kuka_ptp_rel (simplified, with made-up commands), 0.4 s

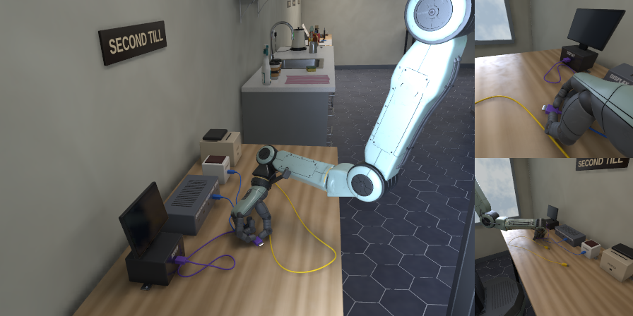R joints 29 11 80 44 -100 -58, 480 -46 3, -32 34 -89, 73 68 -1, 2, tips 23 39 129, 26 67 124, 8 52 84, -13 49 75. Torso joints 712. Base. Camera 228 865 668, 29 -88 -38, -96 -29 -5

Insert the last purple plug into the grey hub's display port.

PTP_REL {A1 0.38, A2 -0.15, A3 -0.16, A4 0.66, A5 0.25, A6 -0.87}
GRIP(0.0)
SET_thumb({thumb_x 2.0, thumb_y 16.8, thumb_z -9.9})
SET_index({index_x 2.4, index_y -14.0, index_z -6.4})
SET_middle({middle_x 0.0, middle_y 0.1, middle_z -5.0})
SET_ring({ring_x 0.0, ring_y 1.0, ring_z -3.8})
